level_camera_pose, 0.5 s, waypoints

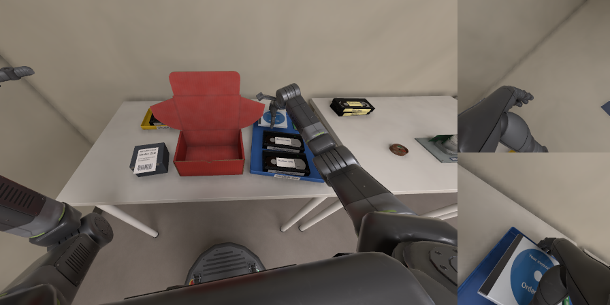R 225 503 642, 0 100 2, 14 -2 99, 96, tips 16 -20 118, 21 116 118, 4 115 120, -13 115 117, -28 107 100. L -443 127 320, 31 1 95, 95 5 -31, 96, tips 15 12 123, 21 -106 124, 4 -106 125, -13 -107 122, -28 -104 102. Base. Head -9 49. Camera 550, 0 78 63, 100 0 0
R556626410500600502514498599096t500500500i500500500m500500500r500500500l500500500 L389532330531501595595505469096t500500500i500500500m500500500r500500500l500500500 B500500500 E500500

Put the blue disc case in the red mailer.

R566615390499600501477499597096t498511504i500492503m500493502r500497501 L390532330531501595595505469096
